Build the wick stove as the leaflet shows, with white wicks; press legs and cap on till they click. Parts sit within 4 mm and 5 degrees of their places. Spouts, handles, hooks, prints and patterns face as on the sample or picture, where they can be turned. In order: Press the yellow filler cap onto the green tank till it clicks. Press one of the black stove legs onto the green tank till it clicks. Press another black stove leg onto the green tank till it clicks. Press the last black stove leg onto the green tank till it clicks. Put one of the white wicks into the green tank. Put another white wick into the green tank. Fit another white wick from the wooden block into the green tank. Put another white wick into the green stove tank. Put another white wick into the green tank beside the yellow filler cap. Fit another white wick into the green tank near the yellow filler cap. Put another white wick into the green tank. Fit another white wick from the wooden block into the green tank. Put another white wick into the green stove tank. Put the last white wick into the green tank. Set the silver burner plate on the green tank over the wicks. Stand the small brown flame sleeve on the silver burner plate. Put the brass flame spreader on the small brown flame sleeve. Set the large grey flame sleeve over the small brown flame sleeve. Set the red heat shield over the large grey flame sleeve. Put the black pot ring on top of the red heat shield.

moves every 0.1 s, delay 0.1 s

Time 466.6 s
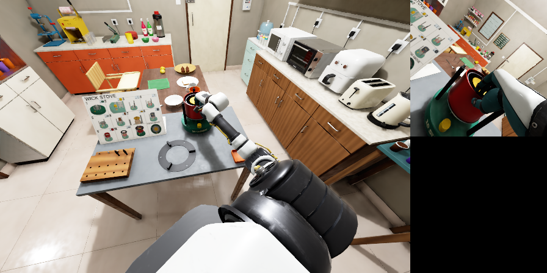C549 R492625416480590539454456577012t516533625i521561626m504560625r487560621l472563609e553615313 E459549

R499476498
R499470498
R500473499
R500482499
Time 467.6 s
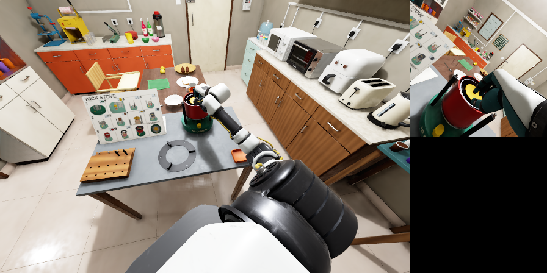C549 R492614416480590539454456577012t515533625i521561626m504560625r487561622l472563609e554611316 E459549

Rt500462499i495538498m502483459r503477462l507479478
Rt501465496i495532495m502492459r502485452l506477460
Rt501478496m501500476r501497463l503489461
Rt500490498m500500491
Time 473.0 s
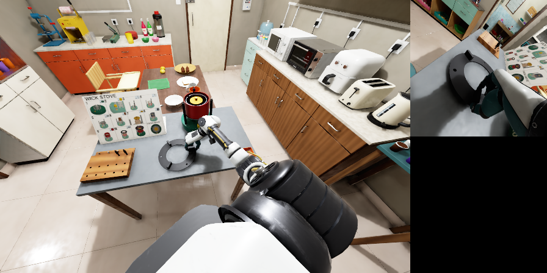C549 R481670371489599498402489483020t515522624i514570625m507544568r491540560l479539554e545620308 E459549

R500452498500509504500i504477493m500500497r500501498l500501498
R499443497500512502500
R499440497499513501500
R499440498499513501500m500501498r499501499l500501499
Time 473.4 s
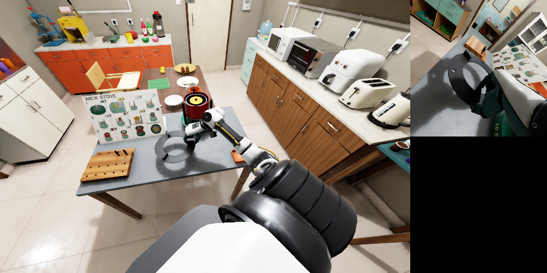C549 R481650371484599500401484497020t515522624i516570626m507544564r491541558l479540552e557616309 E459549

R499441499500513501500
R500441499500514502500
R501442500500515502500r500501499l500501499
R504447504500517501500
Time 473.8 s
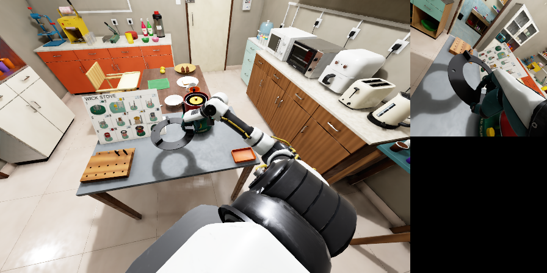C549 R482627371484599503403484516021t515522624i516570626m507545563r490541557l479541551e567606314 E459549

R507456509500519501500
R513465516500520501500
R518472523500520501500
R521478526500520501500
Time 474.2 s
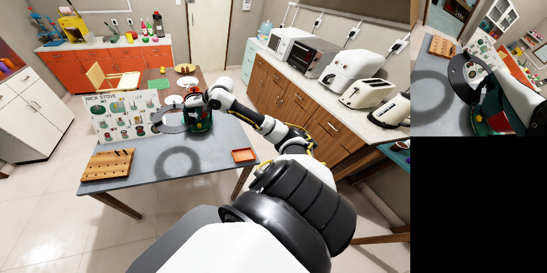C549 R486611376486599507410484541021t514522624i516570626m507545563r490542556l478542551e576593318 E459549

R519483527500520501500
R514486526501520501500
R509487527501520501500
R505487528501520500500
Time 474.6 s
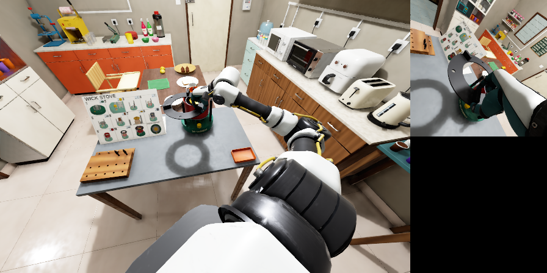C549 R494605387488599511426484565021t514522624i516570626m507545563r490542556l478542551e580583320 E459549

R502486530501520500500t504522494r500501499
R498487530501520500500
R494488529501520500500
R492490525501520500500
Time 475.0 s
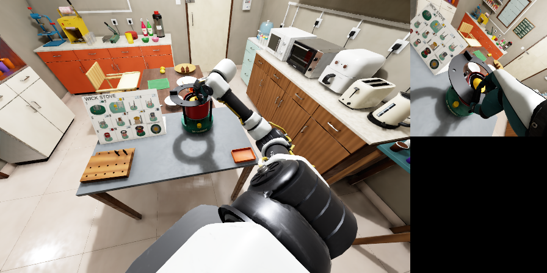C549 R496600400491599513447484583021t516522624i516571626m507545563r490543556l478542551e562599323 E459549

R492492520501520500500
R494499518501519500500
R494509520501517499500
R494517518501513499500
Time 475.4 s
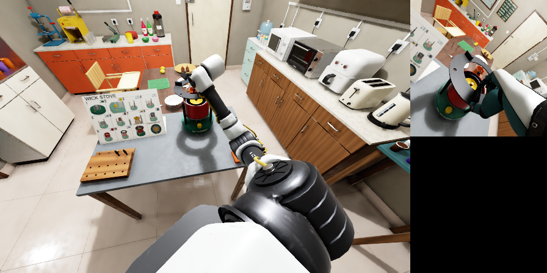C549 R494599409495599515471485595021t517522624i516571626m507545563r490543556l478542550e538605326 E459549

R495521510502509500500
R498518503502505500500
hold
R500499498t501522495
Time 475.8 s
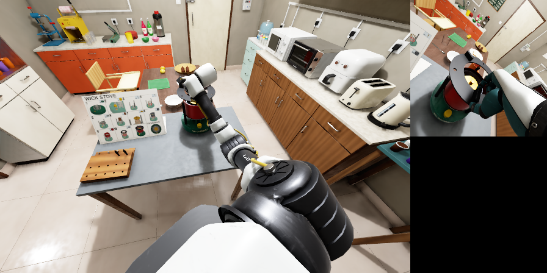C549 R493608414497599515482484597021t517522624i515571626m507545563r490543556l478542550e530608323 E459549

R499497498502500500500
hold
hold
R500504497502499500500
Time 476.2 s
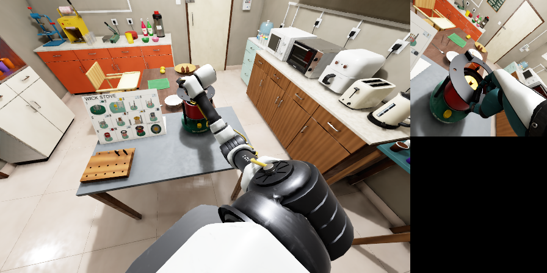C549 R492608414497599516483484597021t517522624i515571626m507545563r490543556l478542550e529609323 E459549

R500511496503498500500
R501514496503498500500
R500510498
R500507498
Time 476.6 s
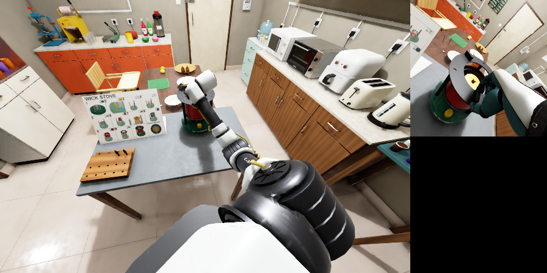C549 R492613413497598518480482596021t516522624i515571626m507545563r490543556l478542550e532611321 E459549

R499507498t500522494
R500507498
R500505499
R500502499
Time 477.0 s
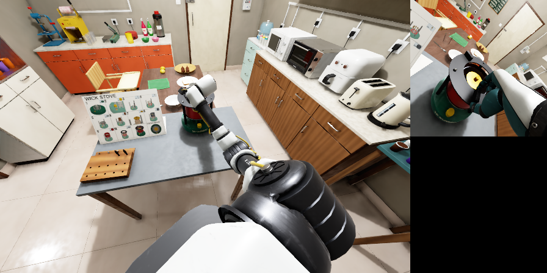C549 R492617413497598518480482596021t516522624i515571626m507545563r490543556l478542550e532613319 E459549

hold
hold
R500499498500500500500t500511498i501487497
R500498498t500499500i500499500
Rt500498500i500502500
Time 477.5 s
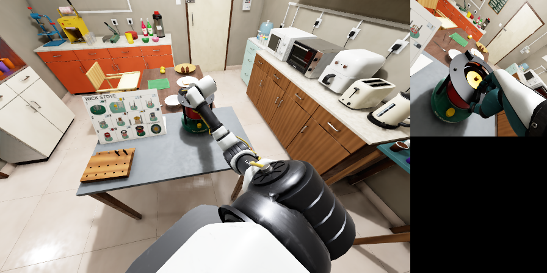C549 R492618413497598518481482596021t516522624i515571626m507545563r490543556l478542550e533613319 E459549

Rt500496500i500504500
Rt500492500i500508500m500499503r500499502l500499501
Rt500492500m500499507r500498506l500498505
Rt500496500i500504500m500498507r500499504l500498504
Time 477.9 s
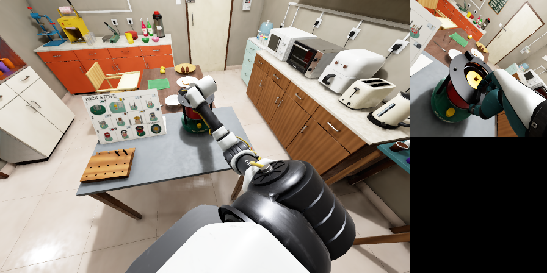C549 R492618413497598518480481596030t515516624i515578626m507544564r490542557l478541551e533613319 E459549

Rm500499507r500497504l501498504
Rm500500505r500499505l501499504
R499493499
R499483499l500501503
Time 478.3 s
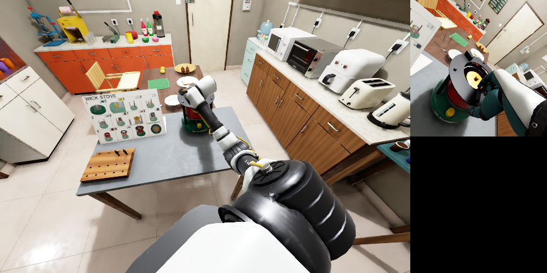C549 R492618413497598518481481596033t515514624i515580626m507543573r490539563l479539557e533613319 E459549

R501473493499500500500m500500501r500500502l500500502
R505468482498500499500
R508471470496500499500t500488500i500512499
R511476459495500499500t500486500i500515499
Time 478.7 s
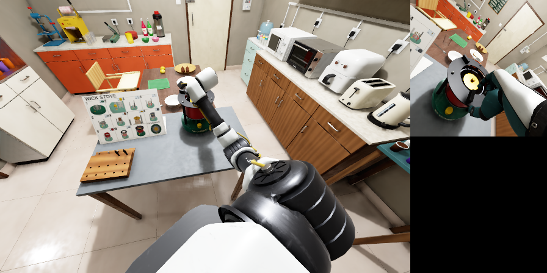C549 R494608409498599517480483597033t515514624i515580626m507543574r490540566l479539559e533611321 E459549

R513482452493500499500
R514484450492500499500i500505500
R513484450492499499500
R512485453492499498500
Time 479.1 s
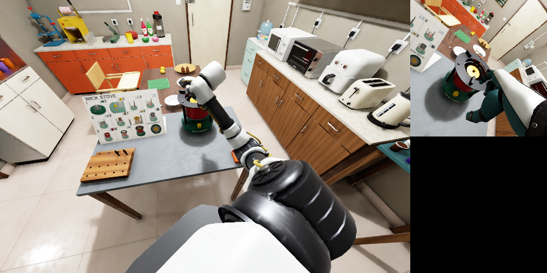C549 R499601390499600508480492598054t515500624i515594625m507543574r490540566l479539560e543610321 E459549

R510491461493500498500
R506502473
R502507485
hold
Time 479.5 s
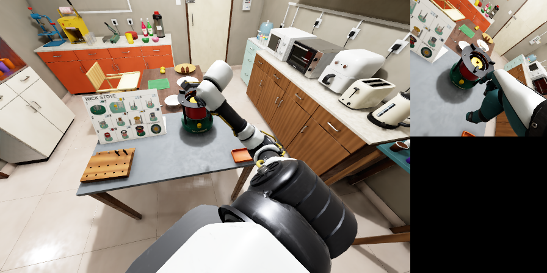C549 R502599376500600501480499598054t515500624i515594625m507543574r490540566l479539560e555606321 E459549

hold
hold
hold
hold
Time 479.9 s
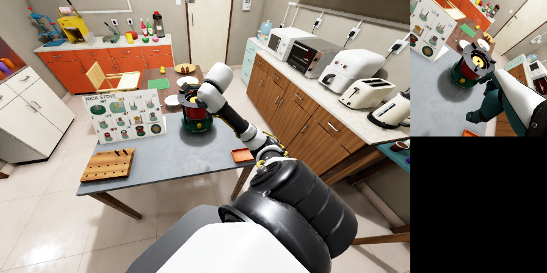C549 R503600376500600501480500598054t515500624i515594625m507543574r490540566l479539560e558606320 E459549

R498499499
R498499500
hold
hold
hold
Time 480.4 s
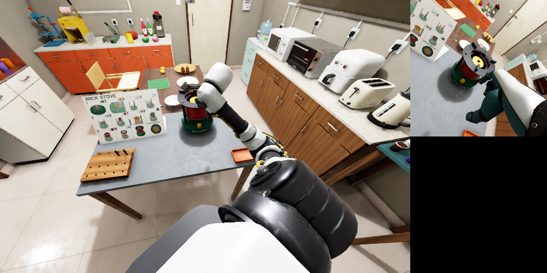C549 R502600376500600501480500598054t515500624i515594625m507543574r490540566l479539560e557606320 E459549

hold
hold
hold
hold
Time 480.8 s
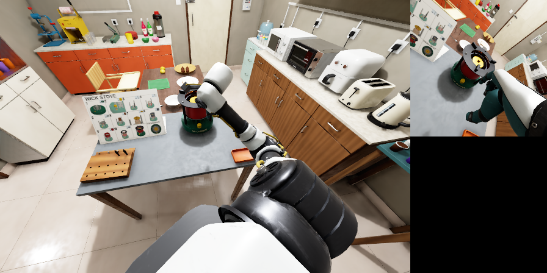C549 R502600376500600501480500598054t515500624i515594625m507543574r490540566l479539560e557606320 E459549

hold
hold
hold
hold
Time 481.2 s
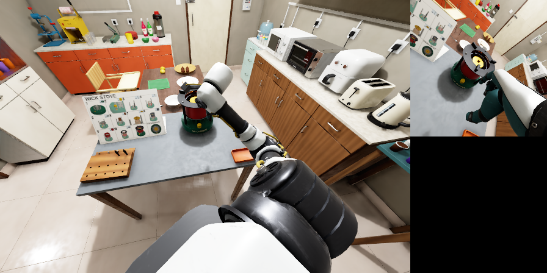C549 R502600376500600501480500598054t515500624i515594625m507543574r490540566l479539560e557606320 E459549

done
